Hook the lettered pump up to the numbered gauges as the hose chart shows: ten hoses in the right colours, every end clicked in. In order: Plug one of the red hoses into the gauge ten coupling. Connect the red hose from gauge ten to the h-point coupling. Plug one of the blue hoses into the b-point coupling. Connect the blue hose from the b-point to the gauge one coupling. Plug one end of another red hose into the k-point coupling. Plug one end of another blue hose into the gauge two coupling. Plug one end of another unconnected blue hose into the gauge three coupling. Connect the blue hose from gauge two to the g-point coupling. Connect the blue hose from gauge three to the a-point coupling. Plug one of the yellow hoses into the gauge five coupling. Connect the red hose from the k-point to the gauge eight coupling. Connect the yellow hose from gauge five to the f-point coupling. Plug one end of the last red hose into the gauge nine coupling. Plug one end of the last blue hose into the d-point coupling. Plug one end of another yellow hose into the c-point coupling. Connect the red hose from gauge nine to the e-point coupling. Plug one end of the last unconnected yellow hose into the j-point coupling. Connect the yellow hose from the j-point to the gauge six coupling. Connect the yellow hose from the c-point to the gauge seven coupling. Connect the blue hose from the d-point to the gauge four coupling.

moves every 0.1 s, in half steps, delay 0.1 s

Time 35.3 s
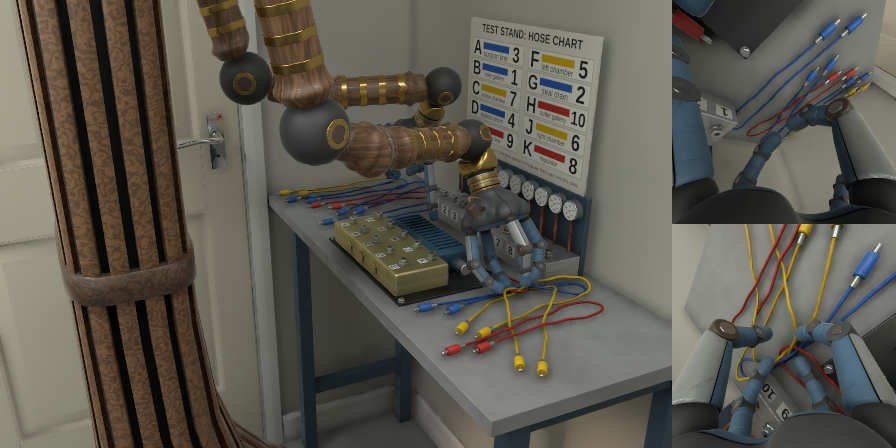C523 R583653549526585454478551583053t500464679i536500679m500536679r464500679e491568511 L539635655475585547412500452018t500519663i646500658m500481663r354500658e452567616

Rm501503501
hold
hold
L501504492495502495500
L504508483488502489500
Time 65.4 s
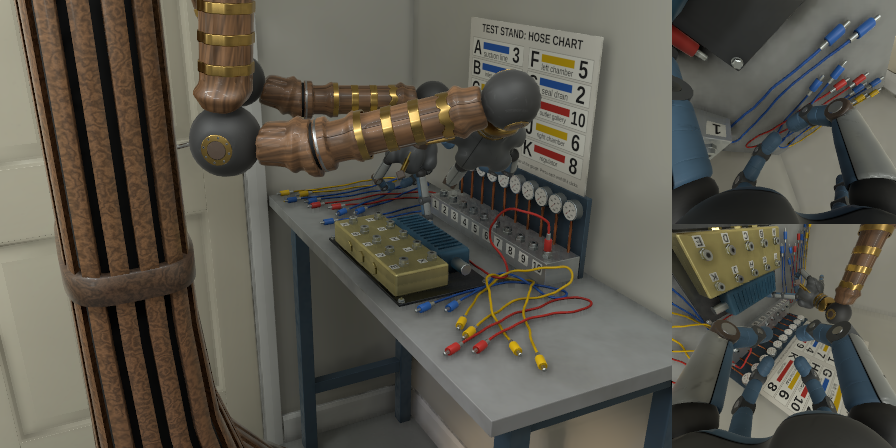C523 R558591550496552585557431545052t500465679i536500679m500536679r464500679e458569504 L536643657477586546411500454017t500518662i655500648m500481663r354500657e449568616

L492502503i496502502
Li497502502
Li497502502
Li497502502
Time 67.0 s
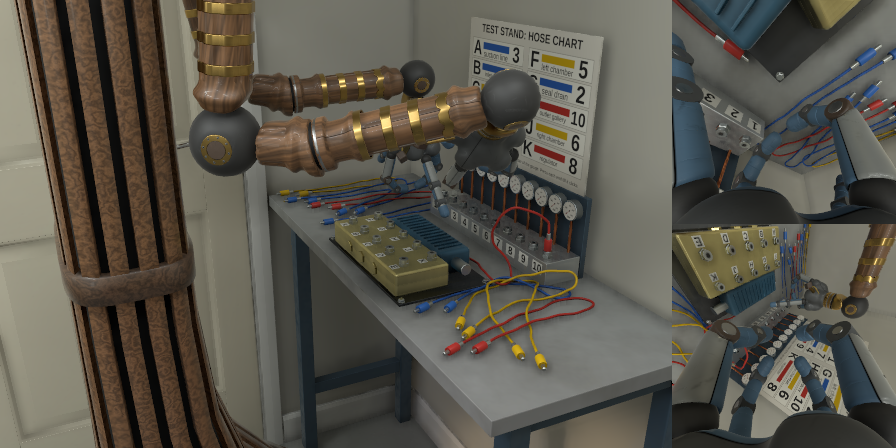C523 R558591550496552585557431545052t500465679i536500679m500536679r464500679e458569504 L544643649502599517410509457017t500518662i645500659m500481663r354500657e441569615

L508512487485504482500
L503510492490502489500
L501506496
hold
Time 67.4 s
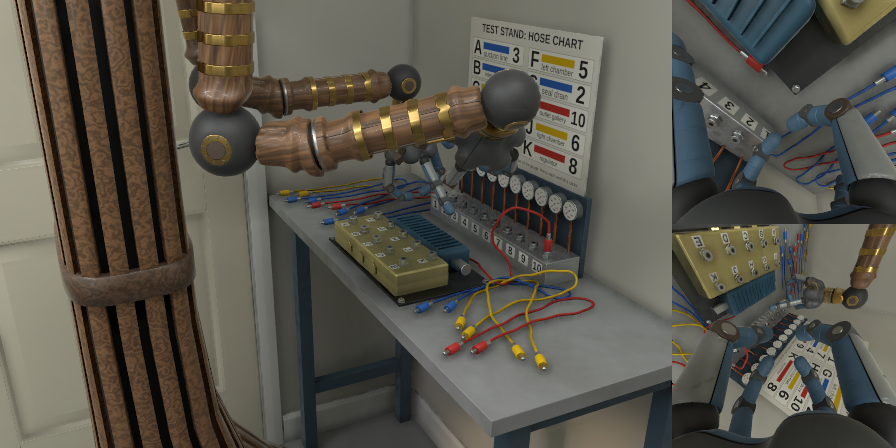C523 R558591550496552585557431545052t500465679i536500679m500536679r464500679e458569504 L547646645514599504410514458017t500518662i645500659m500481663r354500657e437570614

hold
L498496498504500503500
L498492498512498511500
L498490498519496518500
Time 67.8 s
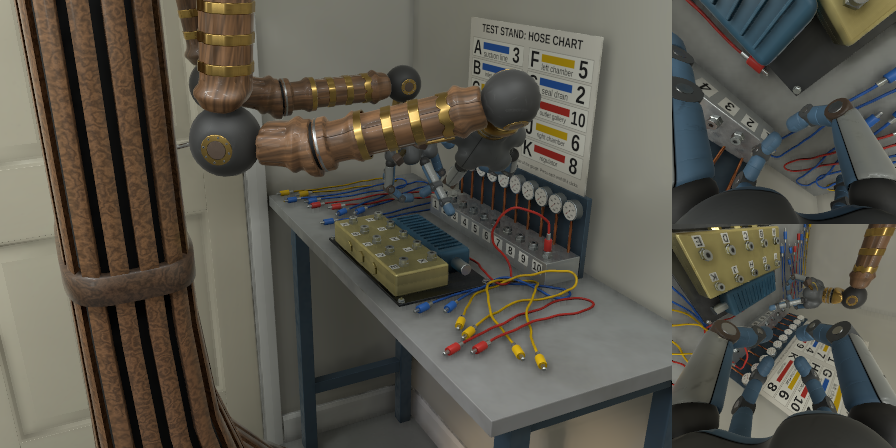C523 R558591550496552585557431545052t500465679i536500679m500536679r464500679e458569504 L547647645513599505410514458017t500518662i645500659m500481663r354500657e437570614

L496490499523496521500
L496488499526496525500
L498486498526496525500
L497488496526496525500
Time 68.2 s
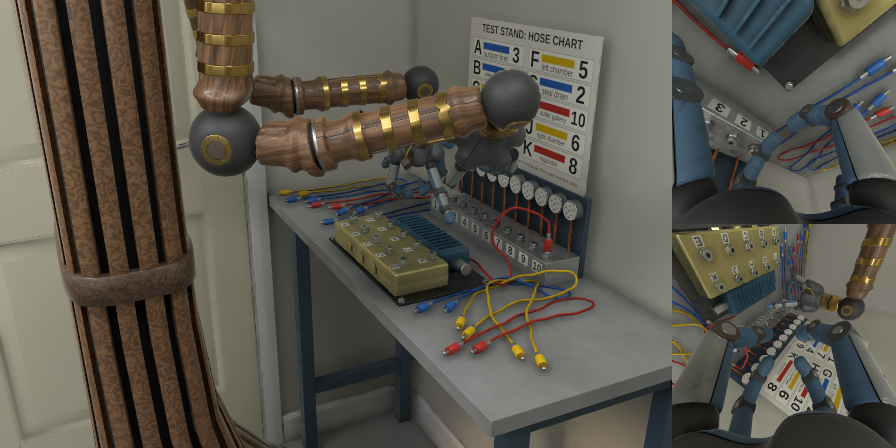C523 R558591550496552585557431545052t500465679i536500679m500536679r464500679e458569504 L546644646498598522410507457017t500518662i645500659m500481663r354500657e444569615

L496490499528496525500
L497498496525498521500
L499506492522498515500
L496506497515500510500
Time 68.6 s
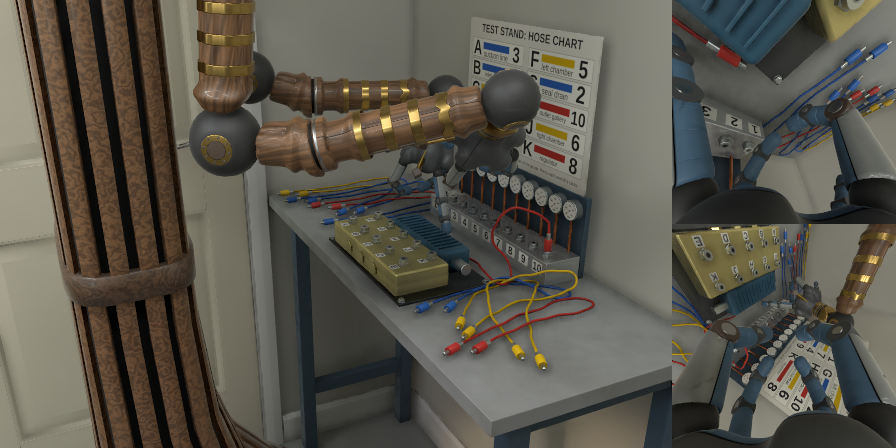C523 R558591550496552585557431545052t500465679i536500679m500536679r464500679e458569504 L545643646481589540410501456017t500518662i645500659m500481663r354500657e455566616

L490504503509500505500
L485500512
L482500517i501500499
L480502519i499500501
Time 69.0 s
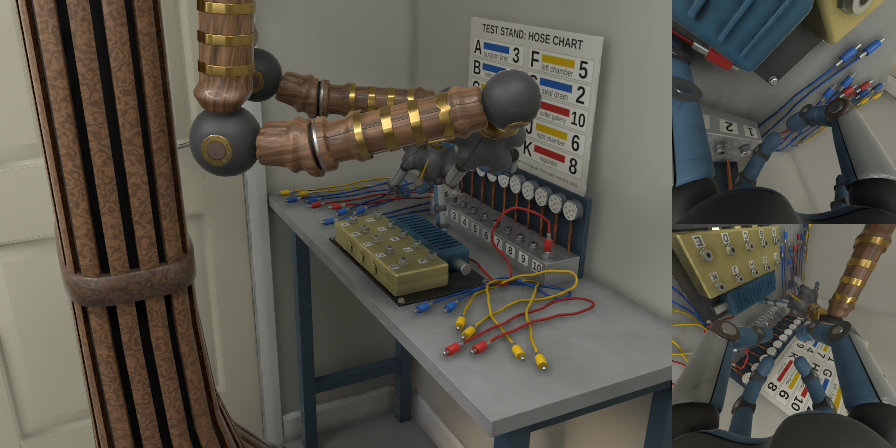C523 R558591550496552585557431545052t500465679i536500679m500536679r464500679e458569504 L544643646477585547411500455017t500518662i646500657m500481663r354500657e457566616

L480502519i498500501
L481500521
L481500523
L481500523i498500501
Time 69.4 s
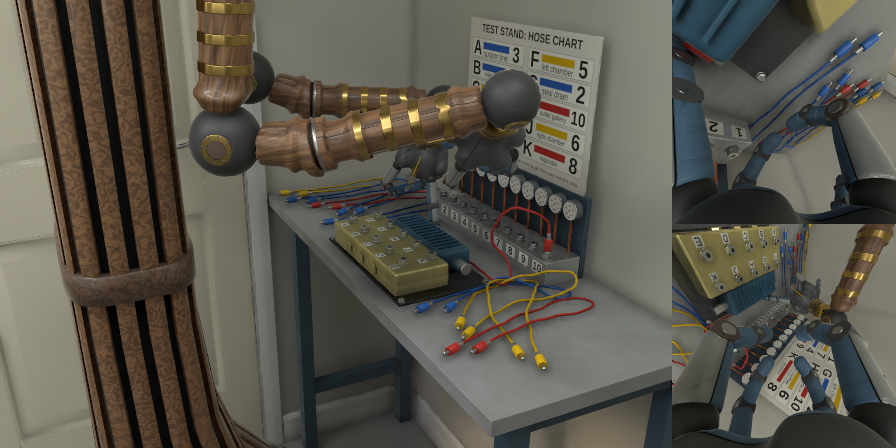C523 R558591550496552585557431545052t500465679i536500679m500536679r464500679e458569504 L540644651477585547411500455017t500518662i644500659m500481663r354500657e453567616

L481500523i498501501
L481502523
L483502522i499503500
L483500522i500503499
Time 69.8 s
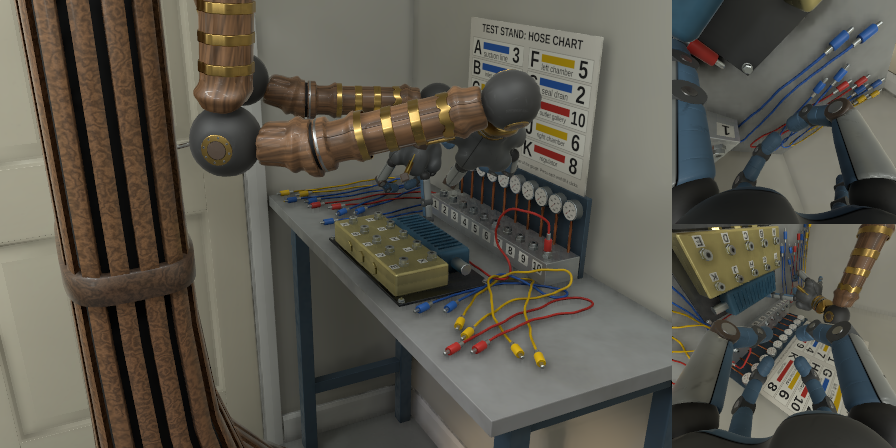C523 R558591550496552585557431545052t500465679i536500679m500536679r464500679e458569504 L537644655477586546411501455017t500518662i642498661m500481663r354500657e450567616

L483500522i501504498
L483502522i501504497
L483502524i502505497
L483500524i502505496
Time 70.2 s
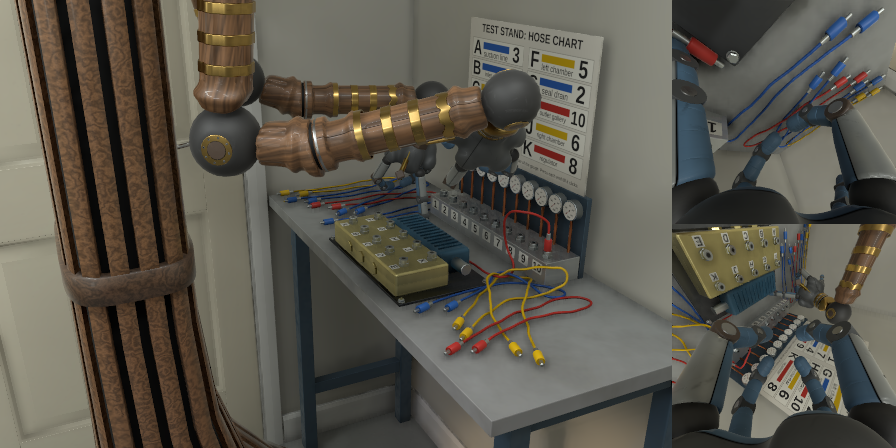C523 R558591550496552585557431545052t500465679i536500679m500536679r464500679e458569504 L535644660477586546411501454017t500518662i644498660m500481663r354500657e448568616

L485500520i502505495
L490496513i501504497
L495492509500504502500
L506486497i505499496
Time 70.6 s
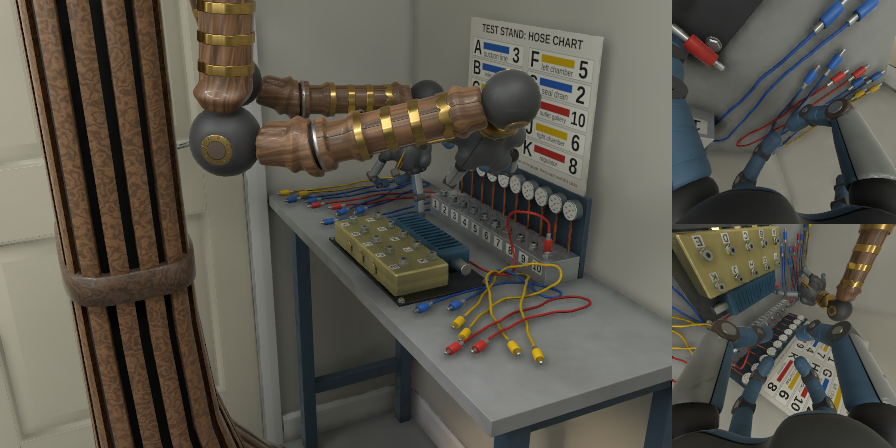C523 R558591550496552585557431545052t500465679i536500679m500536679r464500679e458569504 L533643664477585547411500454017t500518662i640503661m500481663r354500657e447568616

L513482488496502499500i505497498
L516482486489500495500i504497499
L516486486483500490500
L519494479476502485500i502499499
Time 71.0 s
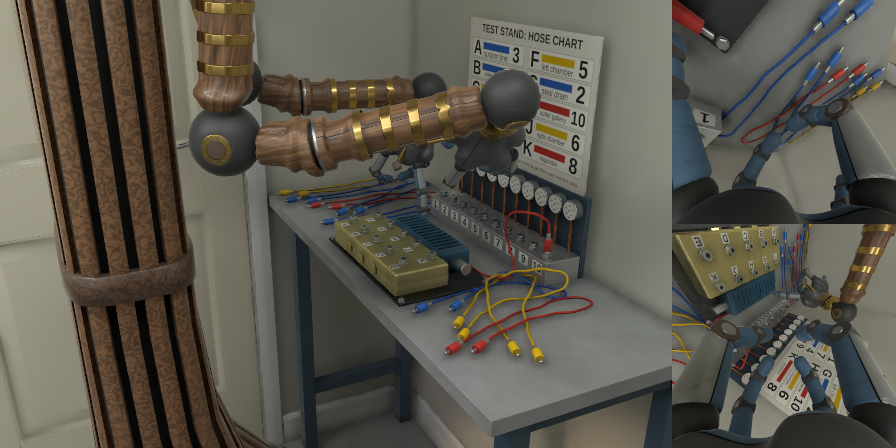C523 R558591550496552585557431545052t500465679i536500679m500536679r464500679e458569504 L535640662478588543410500455017t500518662i644501659m500481663r354500657e448568617

L520502471473502479500
L522510465472502475500
L519518459474504475500
L519520459476506475500
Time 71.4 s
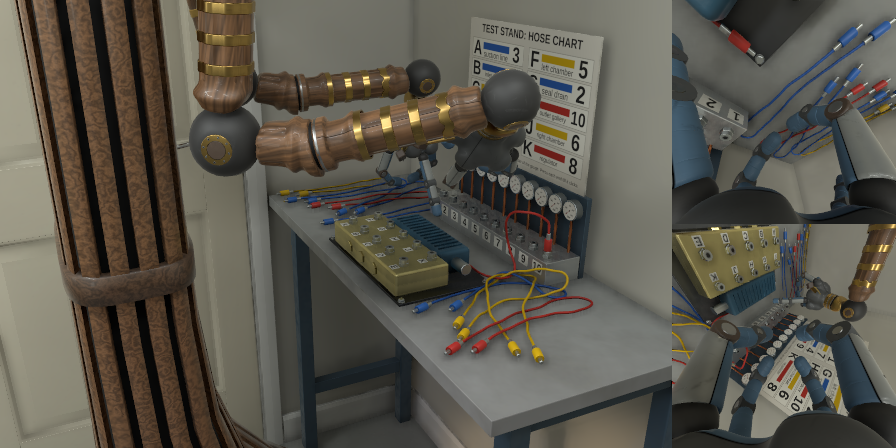C523 R558591550496552585557431545052t500465679i536500679m500536679r464500679e458569504 L541641656492596525410504456017t500518662i646500657m500481663r354500657e444569616

L519520461476504475500
L514516468479502479500
L511512474485502482500
L506510483490502489500
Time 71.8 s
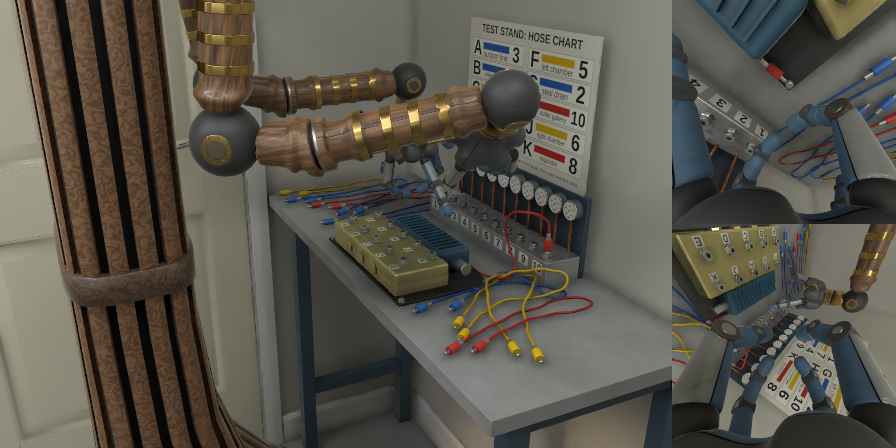C523 R558591550496552585557431545052t500465679i536500679m500536679r464500679e458569504 L546645647509599509410512458017t500518662i646500657m500481663r354500657e438570615

L501508494495502495500
L500504498
hold
hold
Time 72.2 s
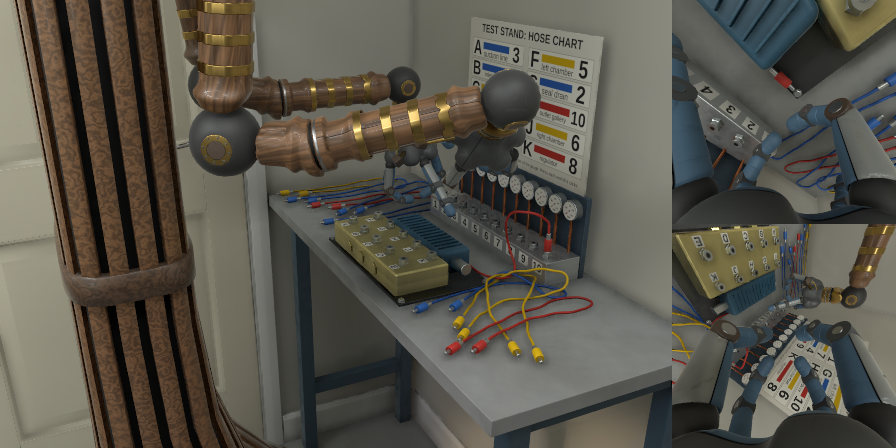C523 R558591550496552585557431545052t500465679i536500679m500536679r464500679e458569504 L547647644514599504410515458017t500518662i646500657m500481663r354500657e436570614

hold
L493506491497496506500
L489512477494494513500
L488518467492492519500
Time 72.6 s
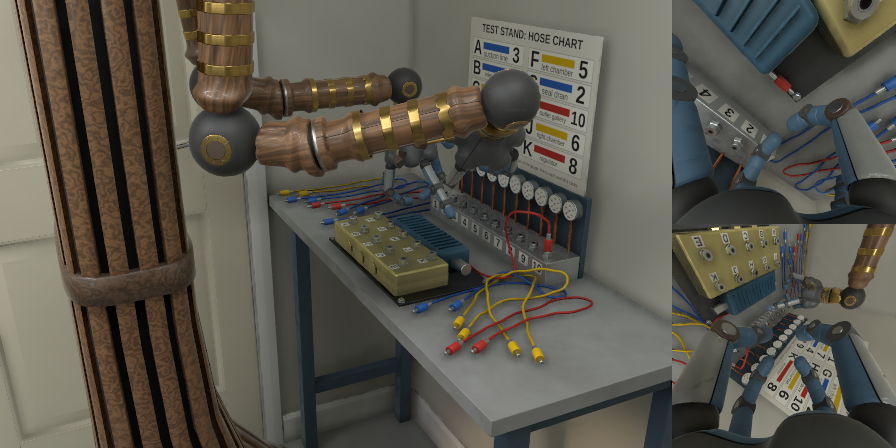C523 R558591550496552585557431545052t500465679i536500679m500536679r464500679e458569504 L546648643511599503411511456017t500518662i646500657m500481663r354500657e437570614

L485522464491490521500
L486522470492492519500
L487522476494494517500
L490522485495496511500
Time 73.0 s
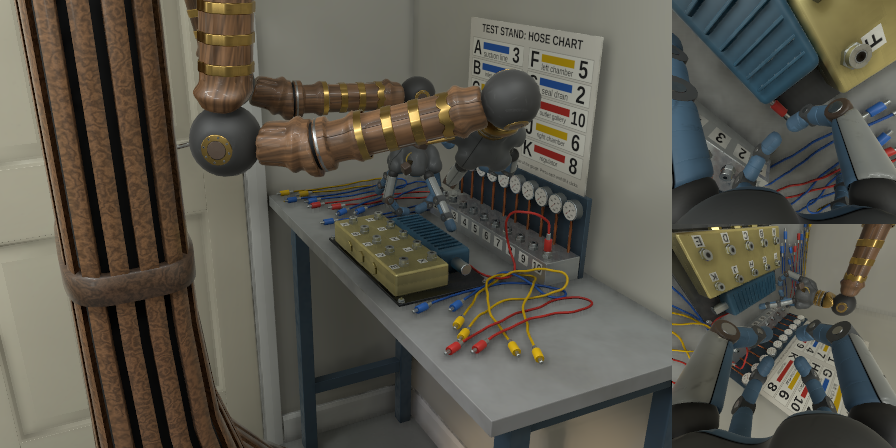C523 R558591550496552585557431545052t500465679i536500679m500536679r464500679e458569504 L543654635496600498413495451017t500518662i646500657m500481663r354500657e443569616

L495520495
L496520497
L496518499
L496510499
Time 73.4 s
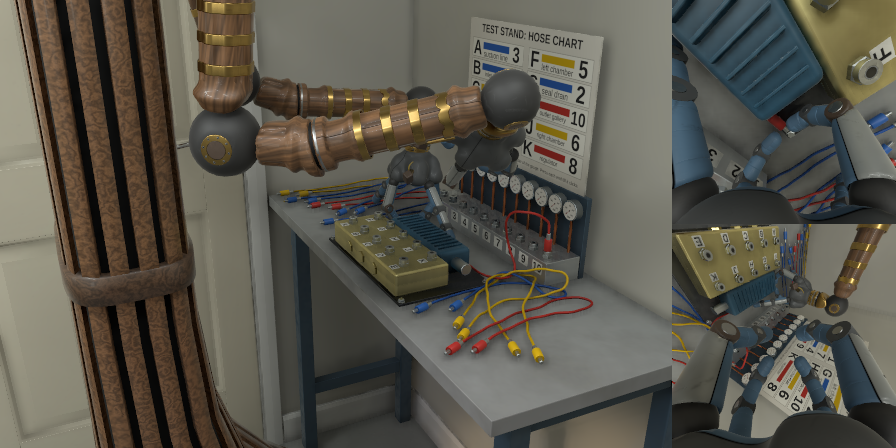C523 R558591550496552585557431545052t500465679i536500679m500536679r464500679e458569504 L542658634493600496414492450017t500518662i646500657m500481663r354500657e446568617

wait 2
Lt500498500m500502500
L498500500t500496500m500505500
Lt500496500
Lt500496500m500505500
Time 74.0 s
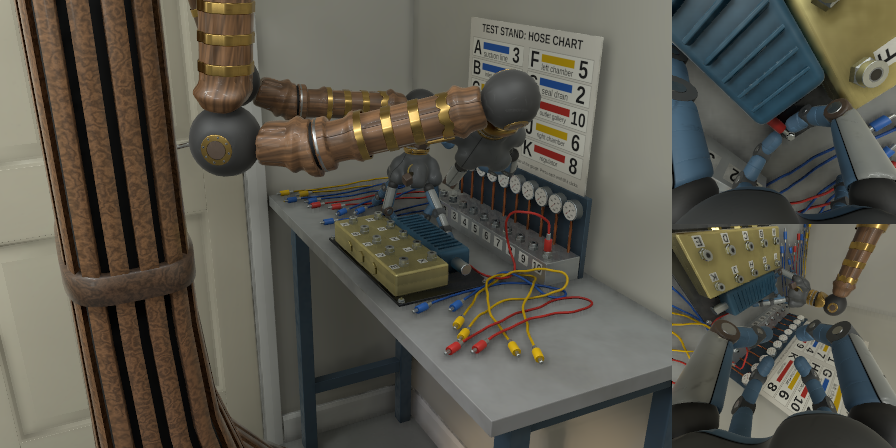C523 R558591550496552585557431545052t500465679i536500679m500536679r464500679e458569504 L542659634493600496414492450014t500516662i646500657m500483663r354500657e446568617

Lt500501500m500501500
Lt500495496i497500503m500508494r503500503
Lt500491492i493500506m500514488r506500505
Lt500489492i493500506m500516487r508500506
